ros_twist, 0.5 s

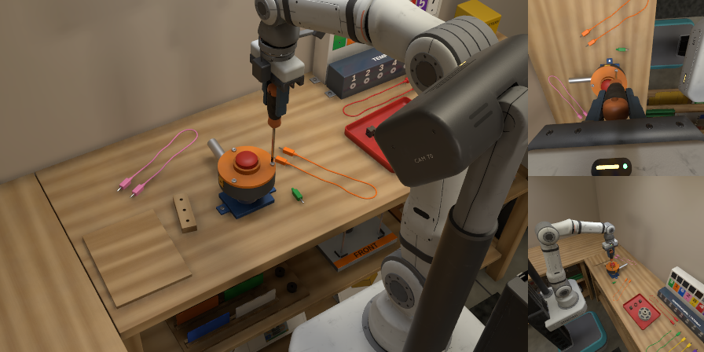R 480 30 1126, 1 0 -100, -100 -3 -1, 31. Base. Camera -334 593 1920, 59 -39 -71, -53 -84 2

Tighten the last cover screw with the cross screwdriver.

twist: {linear: {x: 0.000, y: -0.002, z: -0.014}, angular: {x: -0.01, y: 0.00, z: 1.45}}
gripper: {position: 0.022}
cmd_vel: {linear: {x: 0.000, y: 0.000}, angular: {z: 0.000}}
